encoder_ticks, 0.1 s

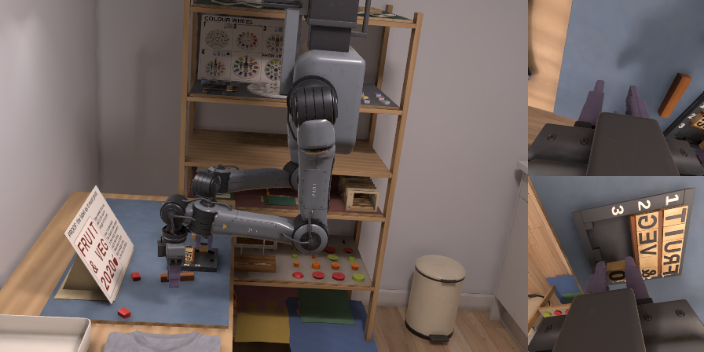R joints -7 -4 -22 101 -46 -99 -26, 322 -32 67, 0 0 -100, 100 7 0, 27. L joints -9 0 -1 109 -4 -100 20, 376 233 87, 0 0 -100, 27 -96 0, 34. Torso joints 641. Base. Camera 158 1669 920, -1 -94 -33, -100 -2 8
1971,1998,1795,3194,1520,920,1753,27,1940,2043,2037,3293,2007,911,2278,34,641,0,0,2048

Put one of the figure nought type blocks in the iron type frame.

1982,2023,1776,3168,1526,960,1775,19,1941,2043,2037,3293,2007,911,2278,34,641,0,0,2048
